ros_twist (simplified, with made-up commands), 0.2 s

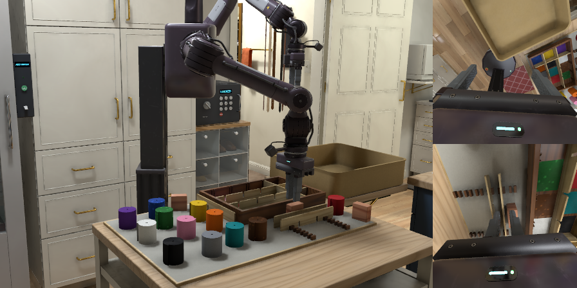R 359 -554 92, 0 0 -100, -54 84 0, 18. L 441 -55 373, 0 0 -100, 0 -100 0, 110. Base. Camera 108 -1868 523, 2 98 -21, 100 -2 1

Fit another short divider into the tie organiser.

right_twist: {linear: {x: 0.018, y: -0.005, z: -0.006}, angular: {x: 0.00, y: 0.00, z: 0.00}}
right_gripper: {position: 0.018}
left_twist: {linear: {x: 0.000, y: 0.000, z: 0.000}, angular: {x: 0.00, y: 0.00, z: 0.00}}
left_gripper: {position: 0.110}
cmd_vel: {linear: {x: 0.000, y: 0.000}, angular: {z: 0.00}}
